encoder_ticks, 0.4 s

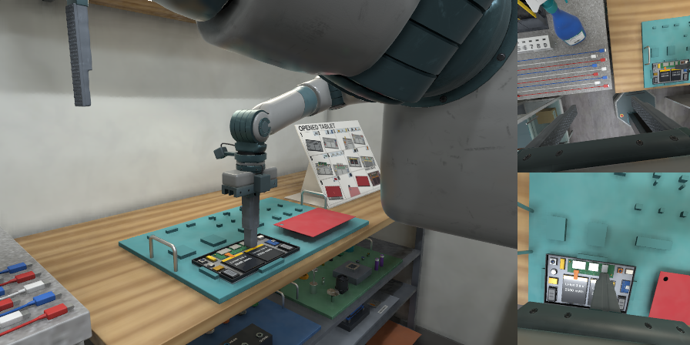R joints 87 25 -106 117 79 -76 -84, 482 -66 33, 0 0 -100, -3 -100 0, 0. L joints 123 67 -95 122 -66 104 -123, 439 367 349, 0 0 -100, 0 -100 0, 128. Torso joints 695. Base. Camera -35 497 345, 65 -74 -20, -75 -66 0
3033,2336,847,3384,2947,1179,1087,0,3445,2812,964,3437,1301,3232,654,128,695,0,0,2048

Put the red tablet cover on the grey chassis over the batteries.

3053,2431,869,3452,2964,1152,1293,36,3447,2811,965,3439,1304,3234,657,128,695,0,0,2048
